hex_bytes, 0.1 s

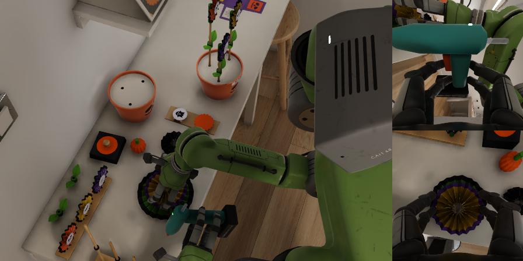R -105 1247 594, -39 92 7, 16 -1 99, 81, tips 18 -49 147, 18 48 146, -18 55 146, -18 -55 146. L 11 1148 456, 25 16 96, 31 -95 8, 40, tips 19 26 146, 18 -29 146, -18 -17 147, -18 26 147. Base. Camera 1301, -1 85 52, 100 1 0

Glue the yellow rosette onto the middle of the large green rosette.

7EE8028388008008005B7800800800800800800800800800800800800800800800800800800CEE800800800800800800800800800800800800800800800
